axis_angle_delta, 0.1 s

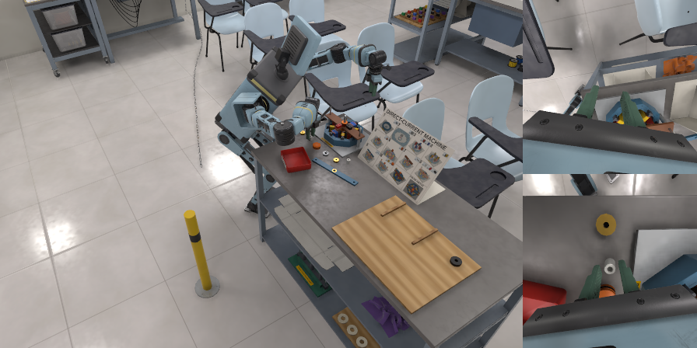R 387 -138 31, 0 0 -100, 37 93 0, 31. L 637 181 187, 1 -1 -100, 54 -84 1, 40. Base. Camera 956 -1867 1395, -34 66 -67, 91 42 -4

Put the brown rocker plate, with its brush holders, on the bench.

right position: 0.1 0.0 3.6
left position: 0.0 0.0 0.0
base: 0.0 0.0 0.0
